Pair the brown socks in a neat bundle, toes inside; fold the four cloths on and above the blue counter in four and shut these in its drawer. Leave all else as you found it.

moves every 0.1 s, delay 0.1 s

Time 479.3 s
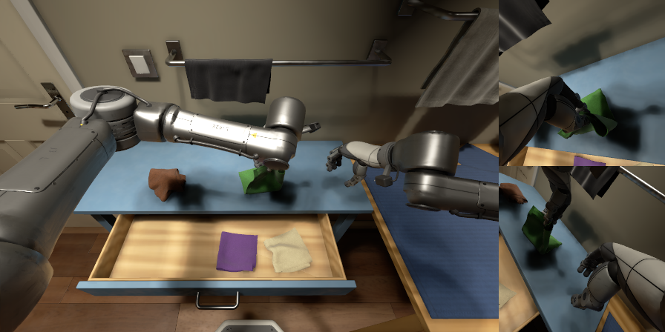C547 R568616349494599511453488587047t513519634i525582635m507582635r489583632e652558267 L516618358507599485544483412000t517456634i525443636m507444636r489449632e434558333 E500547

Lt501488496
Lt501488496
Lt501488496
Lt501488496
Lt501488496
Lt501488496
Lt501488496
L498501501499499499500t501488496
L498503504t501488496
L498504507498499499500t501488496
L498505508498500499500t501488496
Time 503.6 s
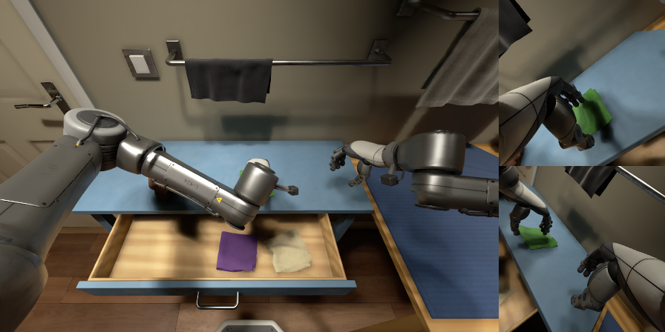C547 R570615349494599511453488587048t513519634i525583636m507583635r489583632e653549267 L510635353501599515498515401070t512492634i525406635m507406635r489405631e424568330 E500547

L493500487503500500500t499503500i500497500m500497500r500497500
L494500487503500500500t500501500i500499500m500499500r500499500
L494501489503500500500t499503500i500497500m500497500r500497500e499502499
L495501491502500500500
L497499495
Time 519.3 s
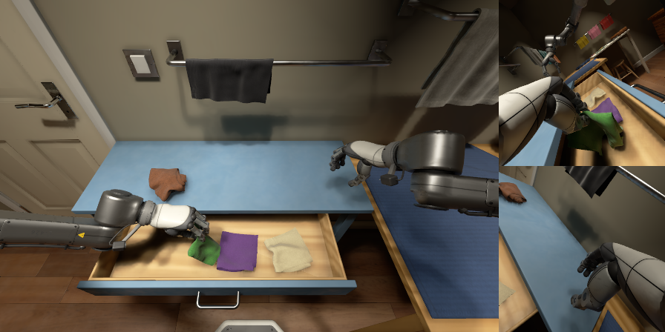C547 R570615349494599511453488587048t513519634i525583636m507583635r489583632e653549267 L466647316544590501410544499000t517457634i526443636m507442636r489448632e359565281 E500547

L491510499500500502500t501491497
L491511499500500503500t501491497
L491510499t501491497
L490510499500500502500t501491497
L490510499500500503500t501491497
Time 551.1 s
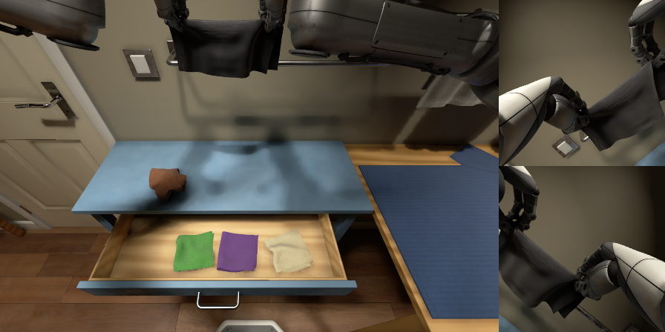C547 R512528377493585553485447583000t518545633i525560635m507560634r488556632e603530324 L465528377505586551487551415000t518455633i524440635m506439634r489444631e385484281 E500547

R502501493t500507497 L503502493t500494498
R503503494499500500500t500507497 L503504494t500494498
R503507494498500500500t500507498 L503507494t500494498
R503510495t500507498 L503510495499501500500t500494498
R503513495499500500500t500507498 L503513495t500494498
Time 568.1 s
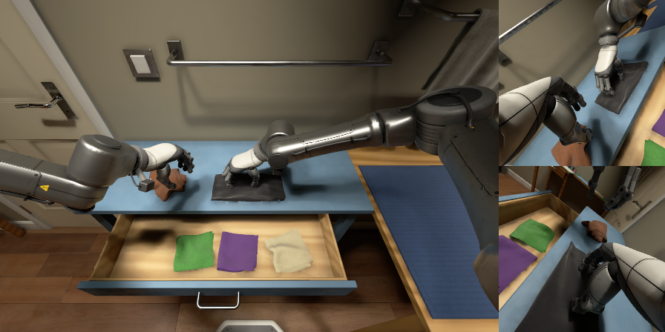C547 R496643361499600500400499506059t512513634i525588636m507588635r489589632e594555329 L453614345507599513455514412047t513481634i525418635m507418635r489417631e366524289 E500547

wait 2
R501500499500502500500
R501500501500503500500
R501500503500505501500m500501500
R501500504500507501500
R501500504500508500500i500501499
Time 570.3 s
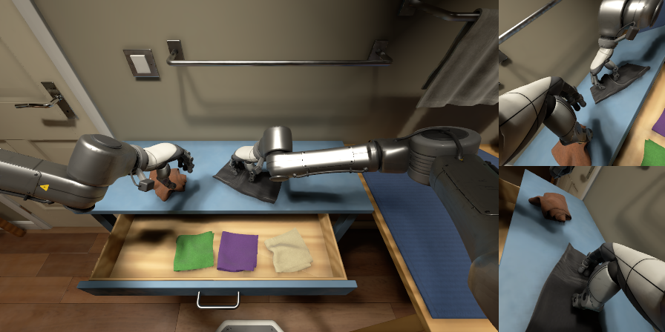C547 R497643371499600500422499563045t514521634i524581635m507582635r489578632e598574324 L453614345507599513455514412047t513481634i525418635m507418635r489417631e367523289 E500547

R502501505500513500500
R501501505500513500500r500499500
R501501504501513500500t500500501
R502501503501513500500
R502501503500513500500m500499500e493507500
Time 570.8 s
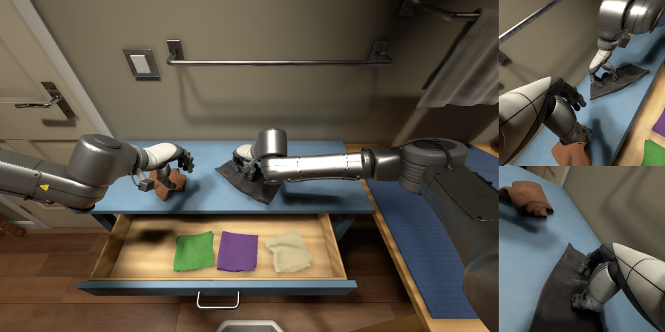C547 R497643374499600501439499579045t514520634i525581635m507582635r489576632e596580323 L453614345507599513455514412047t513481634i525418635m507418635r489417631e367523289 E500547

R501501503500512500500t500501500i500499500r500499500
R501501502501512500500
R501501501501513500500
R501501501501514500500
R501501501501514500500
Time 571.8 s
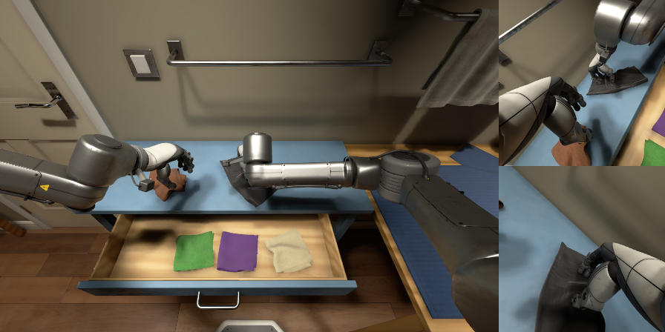C547 R498643377500600501483499598045t513520634i525580635m507581635r489575632e588587323 L453614345507599513455514412047t513481634i525418635m507418635r489417631e367524289 E500547

R501501500500512500500
R501501500500511500500
R501501500501510500500
R501501500501508500500
R501501500501506500500
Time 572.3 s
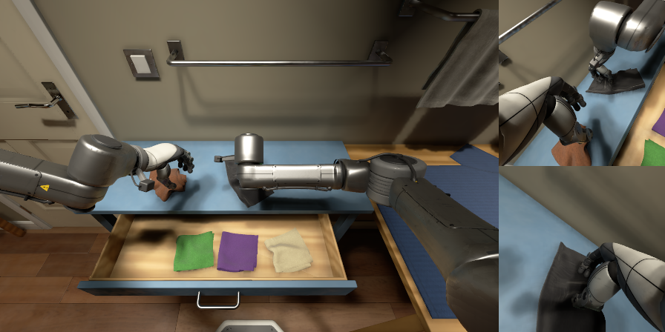C547 R498643378500600501503499600044t514520634i525580635m507581635r489575632e583590323 L453614345507599513455514412047t513481634i525418635m507418635r489417631e367524289 E500547

R501501499501504500500t500501500
R501501499
hold
hold
R501496499500499500500e500494503
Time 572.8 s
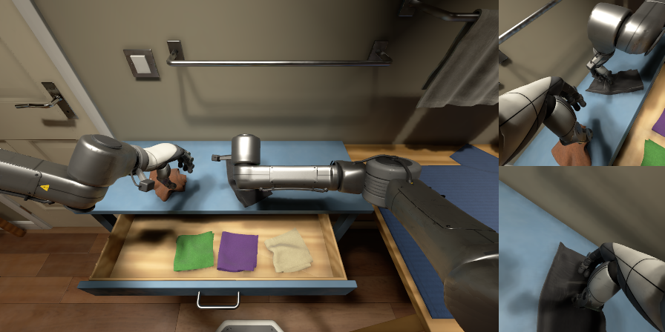C547 R498643378500600501509499600044t514520634i525580635m507581635r489575632e581591323 L453614345507599513455514412047t513481634i525418635m507418635r489417631e367524289 E500547

R501491498
R502485498502498500500t500501500m500499500
R502482496502497500500
R502482495502496500500t500498499i500502500m500502500r500503500
R502484494501495500500t500499500i500501500m500501500r500505500
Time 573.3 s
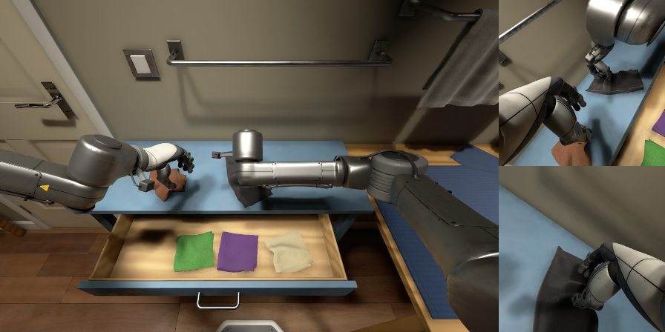C547 R498637377500600503506497600042t514521634i525580635m507580635r489575632e583588324 L453614345507599513455514412047t513481634i525418635m507418635r489417631e367524289 E500547

R504487493502495500500t499495500i500505500m500505500r500510500
R505490491502495500500t500498500i500502500m500502500r500506500
R506492487502493500500t499496500i500505500m500505500r500506500
R508492484503492500500t500499500i500501500m500501500r500501500
R510492480504491501500t499496500i500504500m500504500r500504500e521496494
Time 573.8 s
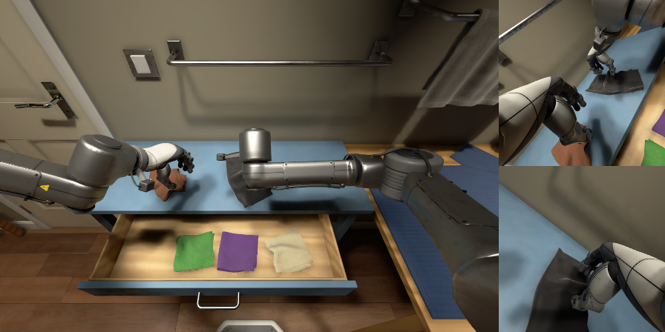C547 R500632372499600507495493600052t513517634i525585635m507586635r489586632e589586323 L453614345507599513455514412047t513481634i525418635m507418635r489417631e367524289 E500547

R511493478504491501500t500499500i500501500m500501500r500501500
R511494477503490501500t499496500i500504500m500504500r500505500
R511494477503490501500t500499500i500501500m500501500r500501500
R511494477504490501500t499496500i500504500m500504500r500504500
R511496477504490501500t500499500i500501500m500501500r500501500
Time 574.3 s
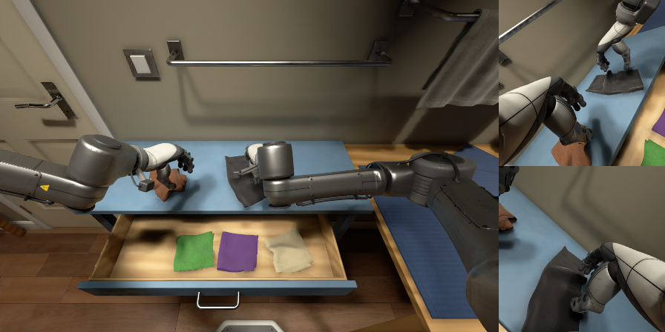C547 R506628361496599514478486596059t512513634i525588635m507589635r489589632e601585319 L453614345507599513455514412047t513481634i525418635m507418635r489417631e366524289 E500547

R511496478503491501500t500497500i500503500m500502500r500503500e521497489
R510497480503492501500r500501500e519496490
R508498483502494501500m500502500r500502500
R507499486502495500500t500499500
R504499492501497500500
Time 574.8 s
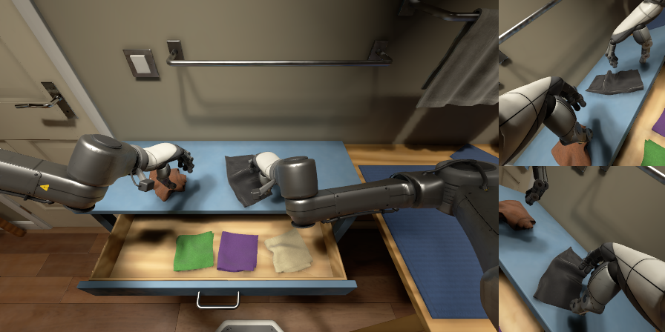C547 R510627352492598519464479591065t512510634i525592635m507592635r489592632e612584313 L453614345507599513455514412047t513481634i525418635m507418635r489417631e366524289 E500547

R502499497
hold
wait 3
R501500500
hold
hold
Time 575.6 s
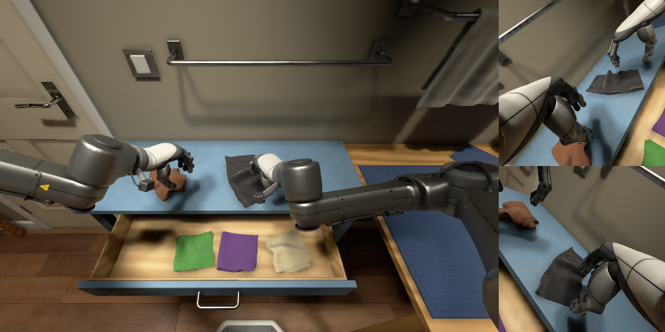C547 R511627350492598519463479590066t512510634i525592635m507592635r489593632e614584312 L453614345507599513455514412047t513481634i525418635m507418635r489417631e366524289 E500547

R501499499
hold
Rt500502500i500498500m500499500r500499500
R501500500498499499500t500504500r500498500
R502501501496499498500t500508500i500495500m499498500r500496500
R502503501494499497500t500502500i500498500m500497500r500498500
R502504501492499497500t500502500i500498500m500499500r500496500
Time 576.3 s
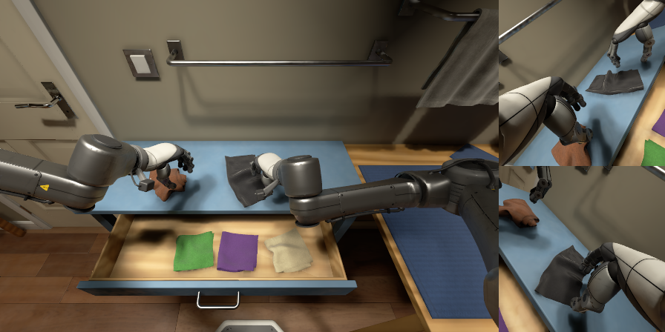C547 R511628351494599515462483591058t513515634i525588635m506591635r489590632e614583312 L453614345506599513455514412047t513481634i525418635m507418635r489417631e366524289 E500547

R502504502491499497500t500506499i500496500m500497500
R503504502491499496500t500502500i500497500
R503505503491499496500i500498500m500495500r500497500
R502506503491499496500t500502500i500498500m500499500r500496500
R502506503492499496500t500508499i500496500m500499500
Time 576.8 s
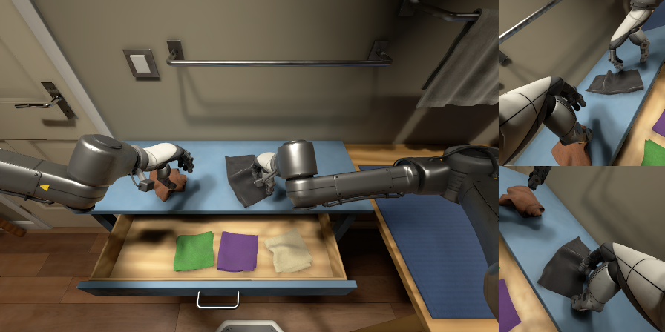C547 R513631352501600499459501591052t513517634i525585635m507586635r489586632e612577316 L453614345506599513455514412047t513481634i525418635m507418635r489417631e366524289 E500547

R502507502493499497500t500502500i500497500m500498500
R502507501494500498500t500501500i500497500m500495500r500497500
R501506501495500498500e494495505
R501507501m500501500e496497503
R501509500499500499500t500505500i500497500m500501500r500498500
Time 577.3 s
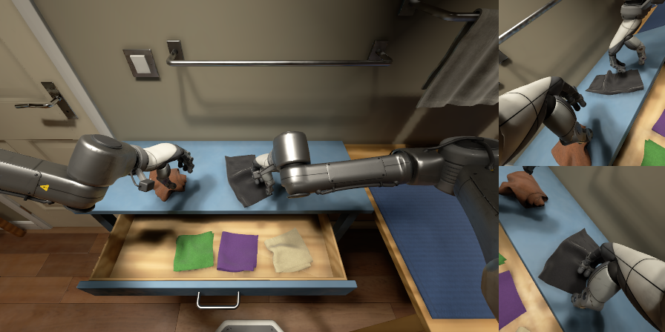C547 R513635353506599487459514590043t514522634i525580635m507582635r489581632e609574318 L453614345506599513455514412047t513481634i525418635m507418635r489417631e366524289 E500547

R501510499499500499500t500500501i500499500m500499500
R500510500t500499500m500499500
R500510500499500500500t500504499i500497500m500498500
R500509500499500500500t500501500i500499500r500499500
R500507500499500500500t500499500m500500501
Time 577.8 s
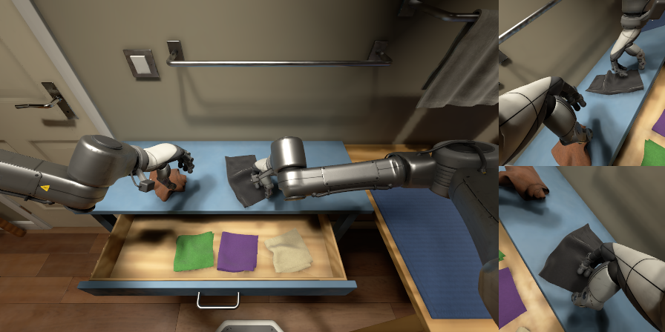C547 R513641353507599485459516590038t514525634i525577635m507581635r489579632e608576318 L453615345507599513455514412047t513481634i525418635m507418635r489417631e366524289 E500547

R500504500t500498500m500497500
R500501498500501500500t500499500m500497500
R499500496500502500500m500497500
R498500494500504500500
R498500492500505500500i500501500
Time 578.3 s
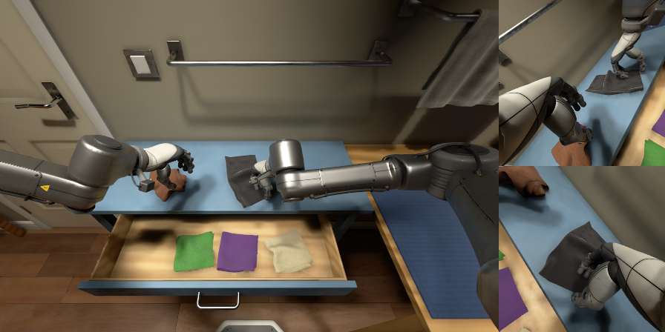C547 R513642353507599484461517590038t514523634i525577635m506578635r489579632e607578318 L453615345507599513455514412047t513481634i525418635m507418635r489417631e366524289 E500547

R498500491500506500500
R497500490500507500500
R497500490500507500500
R497500491500506500500
R497500491500506500500
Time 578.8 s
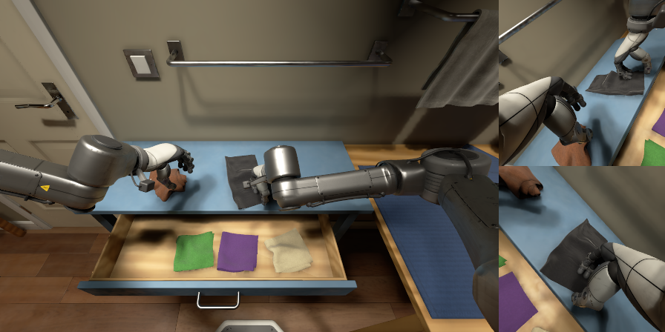C547 R511642348504599484472517594039t514523634i525578635m506578635r489579632e605581318 L453615345507599513455514412047t513481634i525418635m507418635r489417631e367524289 E500547

R496500491500505500500
R496500492500505500500i501500500m500501500
R496500492499506500500
R496500491499506500500
R496500491500505500500
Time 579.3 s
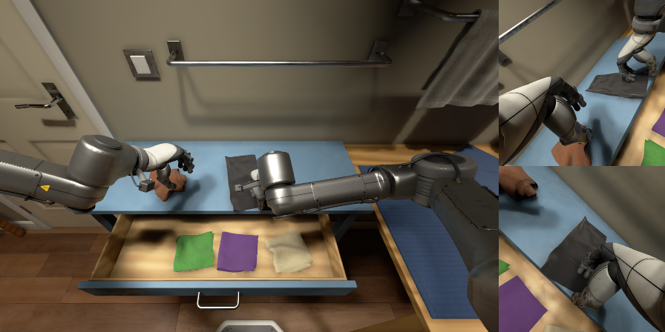C547 R509642344503599483482517597039t514523634i525578635m506578635r489579632e602585318 L453615345507599513455514412047t513481634i525418635m507418635r489417631e367524289 E500547

R497500492500505499500e493502503
R497500493500504499500
R497500494500503500500i500501501
R498500495500503500500
hold
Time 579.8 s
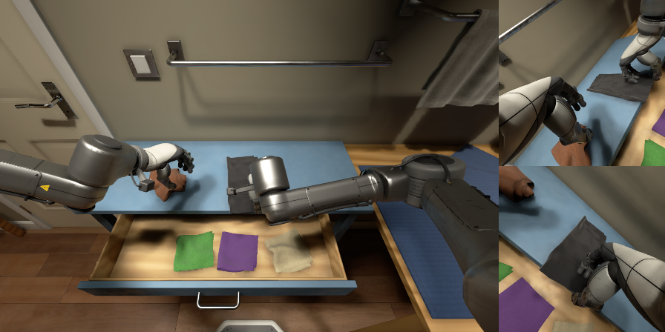C547 R507642341502599483490517598039t514523634i525578636m507578635r489579632e598586319 L453615345507599513455514412047t513481634i525418635m507418635r489417631e367524289 E500547

hold
hold
R501497498i500501500r500501500
R500494498502499500500t500499500i500502500m500501500
R500491498504500501500
R499489497505500501500m500501500r500501500
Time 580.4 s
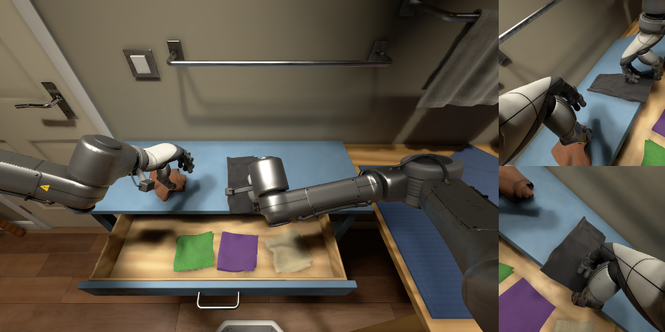C547 R506641340502599484490516598040t514523634i525579636m507579635r489579632e598587319 L453615345507599513455514412047t513481634i525418635m507418635r489417631e367524289 E500547

R499490496505500501500t500499500m500501500
R499493497506500500500t500499500m500501500r500502500
R498497497507500500500t500499500
R497499496509500501500t500499500i500501499m500501500
R496500495510500501500t500499500
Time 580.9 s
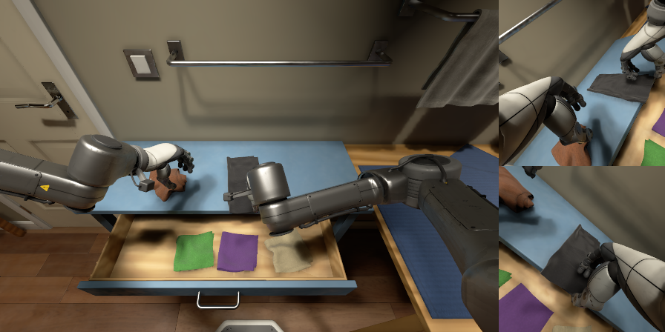C547 R505637340501600495490505599042t514522634i525580636m507580635r489581632e597587319 L453614345507599513455514412047t513481634i525418635m507418635r489417631e367524289 E500547

R495500495511501501500t500499500i500501500m500501500e493507500
R495501495513501501500t500499500
R494501495514501501500t500499500r500501500
R494502495514501501500
R493502495513501501500t500499500i500501500m500501500
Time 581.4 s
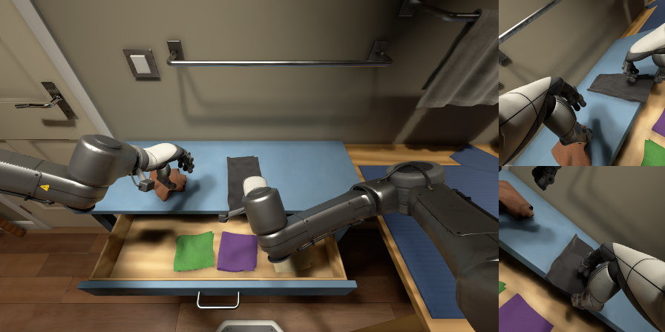C547 R502638339499599517492483598045t514520634i525581636m507581635r489582632e593592319 L453614345507599513455514412047t513481634i525418635m507418635r489417631e367524289 E500547

R494501495512501501500
R494501495512501501500t500499500e488507500
R496502496510501501500
R496501497508500500500
R499500498504500500500
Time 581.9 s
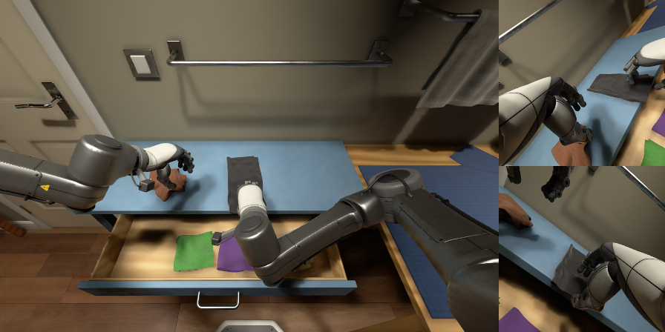C547 R499639337497593538494462592047t513519634i525582636m507582635r489582632e587598318 L453615345507599513455514412047t513481634i525418635m507418635r489417631e367524289 E500547

R500500499
R501500499
hold
hold
hold
R501502499t500499500i500501500m500501500r500501500
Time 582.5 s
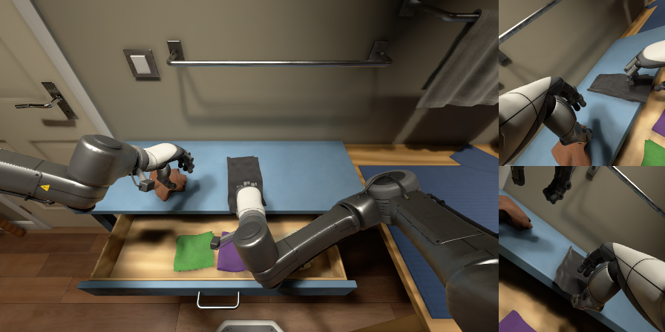C547 R498639337497591541494459591047t513519634i525582636m507582635r489582632e586599318 L453615345507599513455514412047t513481634i525418635m507418635r489417631e367524289 E500547

R501505500r500502500
R502509500499500500500t500499500m500501500
R502511500t500499500i500501500m500501500
R502511500499500500500t500499500
R502510500499500500500t500499500i500501500m500501500r500501500e502501499
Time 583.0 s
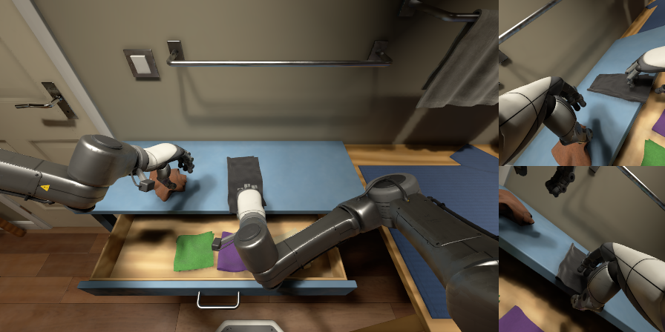C547 R499643338498592540494460591049t513518634i525584636m507584635r489584632e586600316 L453615345507599513455514412047t513481634i525418635m507418635r489417631e367524289 E500547

R502509500499500500500t500499500m500501500e502500500
R502507501t500502500i500498500m500498500r500498500e501500500
R501503501501500501500t500503500m500499500
R501500501502500501500t500508499i499495499m500498499r500494500
R501500501503500500500t500502500i500497500m500497500r500497500
